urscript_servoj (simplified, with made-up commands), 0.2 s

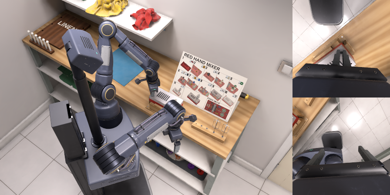R joints -41 -12 -21 108 -23 91 22, 296 -241 346, 0 0 -100, -1 -100 0, 110. L joints 31 20 43 125 -44 53 -144, 347 202 134, 0 0 -100, 10 100 0, 8. Torso joints 578. Base. Camera 17 -838 1484, 17 60 -79, 95 -30 -2
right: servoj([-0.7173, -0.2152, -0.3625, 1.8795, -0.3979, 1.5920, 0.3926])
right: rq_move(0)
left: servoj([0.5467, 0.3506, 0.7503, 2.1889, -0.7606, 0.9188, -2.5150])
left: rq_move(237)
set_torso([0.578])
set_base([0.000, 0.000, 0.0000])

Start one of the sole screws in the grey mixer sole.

left: servoj([0.5472, 0.3507, 0.7508, 2.1867, -0.7580, 0.9217, -2.5218])
left: rq_move(254)
set_base([0.000, 0.000, 0.0002])
